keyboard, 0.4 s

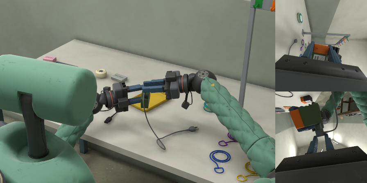R 30 771 1438, -97 17 16, -13 16 -98, 24. L 27 830 1501, 96 -6 26, -2 -98 -17, 45. Camera 995, 0 48 88, 100 0 0

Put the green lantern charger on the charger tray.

R> a1 f2 x23 L> x10
